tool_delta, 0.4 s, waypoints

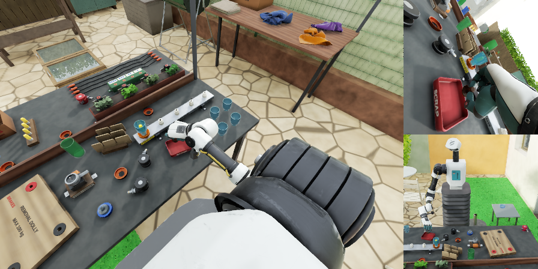R -125 664 455, -20 92 34, -95 -27 15, 2, tips 17 33 106, 19 57 108, 6 44 68, -10 42 60, -21 41 55. Base. Head -43 54. Camera 1530, 0 81 58, 100 0 0

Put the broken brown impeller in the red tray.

R508492525500499500498t500501499i500497499m500500500r500500500l500500500 B500500500
